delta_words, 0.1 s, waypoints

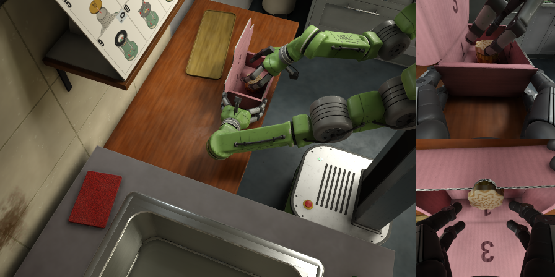R 151 937 841, -58 78 24, -37 0 -93, 74, tips 18 -45 147, 18 45 147, -18 45 147, -18 -45 147. L 126 982 759, 34 31 89, 93 0 -36, 114, tips 18 66 147, 18 -64 147, -18 -65 148, -18 65 148. Base. Camera 1831, 0 85 53, 100 0 0

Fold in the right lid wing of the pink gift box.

R right 17 up 32 away 49 tipnear 3 tipright 8 open 1t500499500i500501500m500500500r500500500 L right 0 tipaway 0 close 14t500476504i501545501m501540501r499461501 B500500500
